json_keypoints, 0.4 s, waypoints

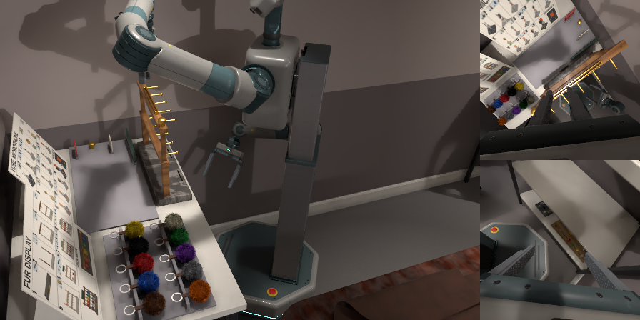R 261 -65 641, 24 55 -80, 96 -22 14, 128. L 463 207 1230, 3 2 -100, 9 -100 -2, 38. Base. Camera -170 1527 1828, 17 -82 -54, -97 -23 5
{"right": {"points": [231.6, -130.7, 737.6, 189.3, -48.9, 630.9, 332.1, -81.8, 651.8]}, "left": {"points": [459.2, 204.6, 1350.0, 465.9, 178.3, 1229.5, 460.5, 236.0, 1230.6]}, "base": [0.0, 0.0, 0.000]}

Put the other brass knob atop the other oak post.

{"right": {"points": [231.7, -130.4, 737.8, 189.1, -48.5, 631.2, 332.0, -81.4, 651.6]}, "left": {"points": [556.7, 168.6, 1337.8, 585.7, 151.1, 1219.1, 545.2, 192.5, 1217.3]}, "base": [-0.3, 0.0, 0.000]}
